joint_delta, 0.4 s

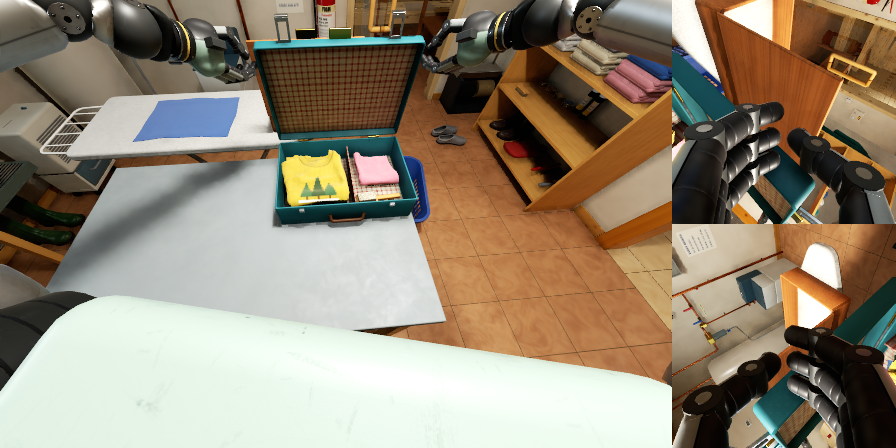R joints 115 40 -116 78 -20 18 -59, 801 -134 324, 62 61 -49, -54 -12 -83, 4, tips 0 -12 145, 23 10 147, 0 10 147, -23 9 146. L joints 129 68 -120 108 -36 -6 -52, 698 313 325, 82 -29 -50, 55 12 83, 5, tips 0 12 145, 23 -9 146, 0 -10 146, -23 -9 146. Torso joints 703. Base. Head 8 58. Camera 123 10 574, 52 7 -85, 14 -99 0

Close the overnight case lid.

R523535499564464497513501t500500500i500500500m500500500r500504501 L517525513555450496537499t500500500i500500500m500499500r500495502 B500500500
